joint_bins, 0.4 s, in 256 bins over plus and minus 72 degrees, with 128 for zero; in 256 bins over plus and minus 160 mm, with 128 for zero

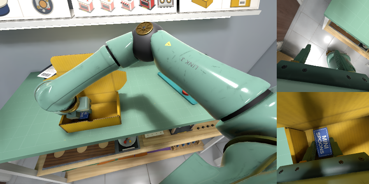R joints 112 -1 -115 86 106 -87 136, 539 20 21, 35 -14 -93, -37 -93 0, 40. L joints 129 92 -106 124 125 -110 68, 408 425 131, 21 0 -98, 0 -100 -1, 70. Torso joints 251. Base. Head -32 46. Camera 172 -42 437, 59 -36 -72, -52 -85 0

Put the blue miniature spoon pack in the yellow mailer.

128 128 128 128 128 128 128 132 128 128 128 128 128 128 128 163 128 128 128 128 128 128
